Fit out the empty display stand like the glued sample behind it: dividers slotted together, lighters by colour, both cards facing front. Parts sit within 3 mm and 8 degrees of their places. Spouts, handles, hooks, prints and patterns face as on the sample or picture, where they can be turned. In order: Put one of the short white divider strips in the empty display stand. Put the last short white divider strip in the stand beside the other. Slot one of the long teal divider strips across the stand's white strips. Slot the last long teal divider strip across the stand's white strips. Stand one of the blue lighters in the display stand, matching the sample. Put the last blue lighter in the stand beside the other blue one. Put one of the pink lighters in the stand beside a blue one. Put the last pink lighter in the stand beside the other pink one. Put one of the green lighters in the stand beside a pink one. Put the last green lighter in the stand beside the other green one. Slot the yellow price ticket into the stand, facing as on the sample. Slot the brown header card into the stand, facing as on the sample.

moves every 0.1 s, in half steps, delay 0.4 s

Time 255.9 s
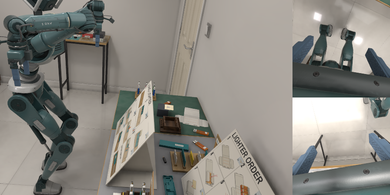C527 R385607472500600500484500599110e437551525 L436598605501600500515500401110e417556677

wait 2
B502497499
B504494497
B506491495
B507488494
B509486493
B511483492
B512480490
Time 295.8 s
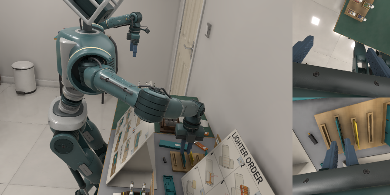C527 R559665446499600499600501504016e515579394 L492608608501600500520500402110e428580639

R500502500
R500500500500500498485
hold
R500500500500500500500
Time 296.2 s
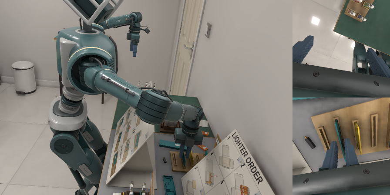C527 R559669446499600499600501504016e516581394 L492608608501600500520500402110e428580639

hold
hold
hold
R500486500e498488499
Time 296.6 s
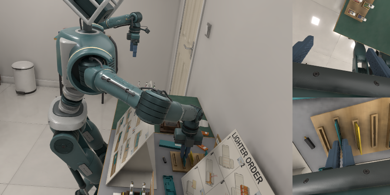C527 R559669446499600499600501504002e516581394 L492608608501600500520500402110e428580639

R500472502
R500454515
R497444530
R497450561
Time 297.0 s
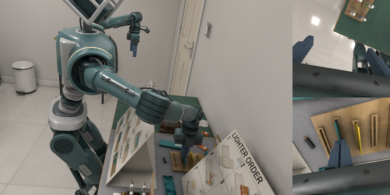C527 R559668446499600499600501504001e516580394 L492608608501600500520500402110e428580639

R494462588
R491476603
R492486605502502500500e551488572
R492492607e548488576
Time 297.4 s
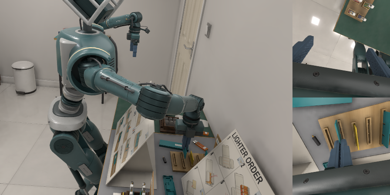C527 R558657453499600499600501504001e517576396 L492608608501600500520500402110e428580639

R492494607e546494583
R492494605e541500587
R490492608e535500590
R490494606500502500500e529502590
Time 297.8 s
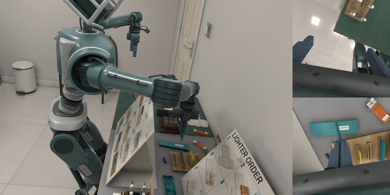C527 R557653476500600499600501503001e528573411 L492608608501600500520500402110e428579639

R493498601e522504585
R494512582e514510571
R496524559e508514556
R498526532
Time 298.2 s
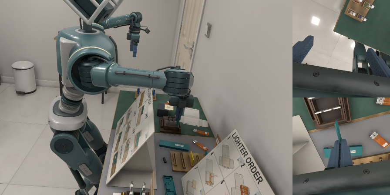C527 R554652500499600499600501502001e536573431 L492608608501600500520500402110e428579639

R501520510502500500500
R500512500
hold
hold
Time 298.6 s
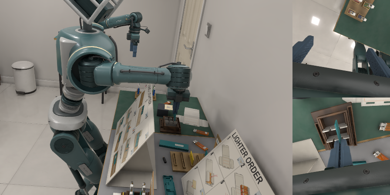C527 R553656513499600499600501502001e538576444 L492609608501600500520500402110e428579639

hold
R500502500
R501504498
R501508498498502500500
R500510498
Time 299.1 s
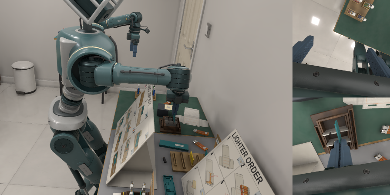C527 R553657513500600499600500502001e538577444 L492608608501600500520500402110e428579639

R500510500
R500510500
R500510500
R500510500
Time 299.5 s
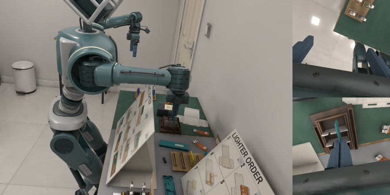C527 R553659513499600499600501501001e539578444 L492608608501600500520500402110e428579639

R500512500
R500512500
R500514498
R500514498
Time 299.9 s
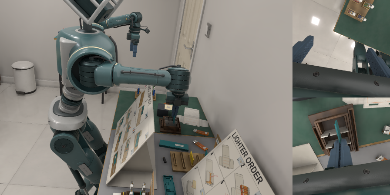C527 R553661513499600499600501501001e539579445 L492608608501600500520500402110e428579639

R500514500
R500512500
R500512500
R500514500
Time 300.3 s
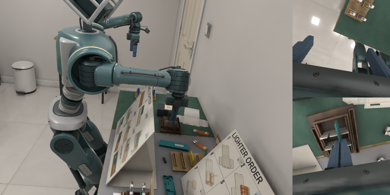C527 R553663513499600499600501501001e539580445 L492608608501600500520500402110e428579639

R500514500
R500516500
R500514500
R500512498
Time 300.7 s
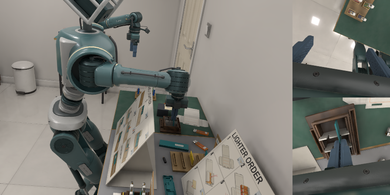C527 R553665513499600499600501501001e539581445 L492608608501600500520500402110e428579639

R500510500
R500508500
R500506500500500500510
R500504500500500500508
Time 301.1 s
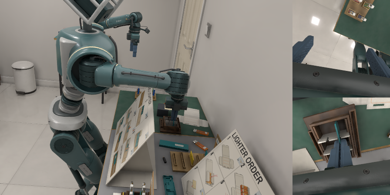C527 R553667513499600499600501501001e539582446 L492608608501600500520500402110e428579639

R500500500
hold
hold
R500500500
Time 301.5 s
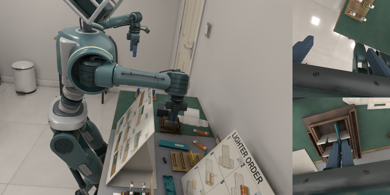C527 R553669513499600499600501501011e539583446 L492608608501600500520500402110e428579639

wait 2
R500488500
R500474500
R502464493502508500500
R508460483504518501500
R517468469504528501500
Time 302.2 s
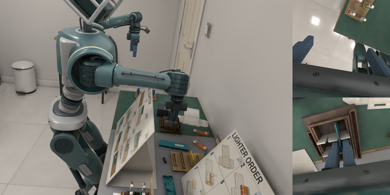C527 R553668513499600499600501501009e539583446 L492608608501600500520500402110e428579639

R524478455504534499540
R526488448504534499540
R527494446506534499540
R527498446506534499540e488492453
